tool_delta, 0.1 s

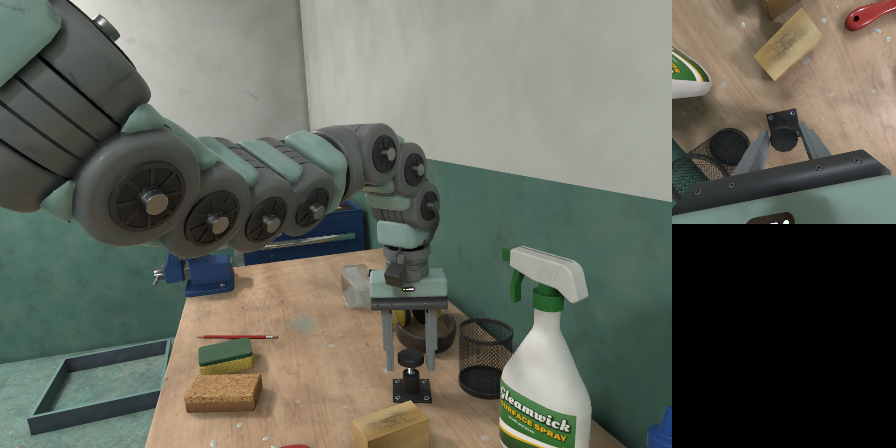R 91 377 625, 0 100 0, -99 0 10, 50. Base. Camera 434, -2 23 97, 100 7 0

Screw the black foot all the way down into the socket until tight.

R499499498500500446500
